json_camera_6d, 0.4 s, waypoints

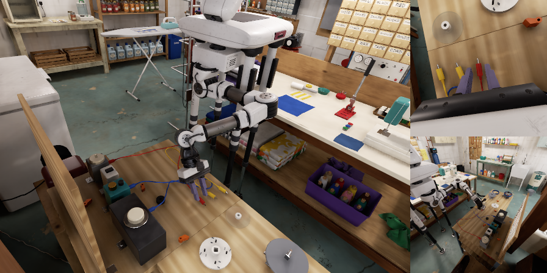R -16 218 864, 25 95 19, -76 32 -56, 29. Base. Camera 710, 9 -81 -58
{"arm": {"position": [-0.016, 0.218, 0.864], "rotation": [0.595, 0.003, -0.804, -0.763, 0.316, -0.563], "gripper": 0.029}, "base": [0.000, 0.000, 0.000]}

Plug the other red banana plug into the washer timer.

{"arm": {"position": [-0.016, 0.237, 0.876], "rotation": [0.566, 0.015, -0.824, -0.790, 0.295, -0.537], "gripper": 0.029}, "base": [0.000, 0.000, 0.000]}
